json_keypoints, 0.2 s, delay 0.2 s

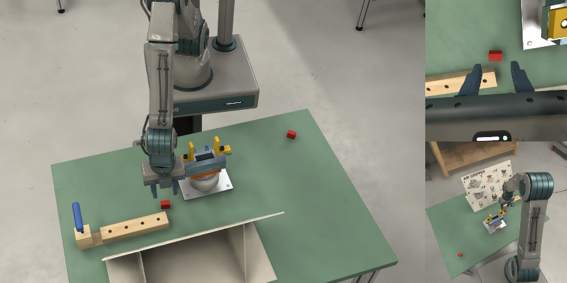R 504 -136 77, 0 1 -100, -4 100 1, 45. Base. Camera 1357 -196 1292, -63 14 -76, 19 98 3
{"arm": {"points": [504.5, -136.4, 196.9, 505.4, -168.3, 76.7, 503.0, -102.9, 77.1]}, "base": [0.0, 0.0, 0.000]}

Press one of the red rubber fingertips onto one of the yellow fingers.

{"arm": {"points": [503.4, -134.6, 192.8, 504.3, -166.0, 72.5, 502.2, -100.6, 73.2]}}
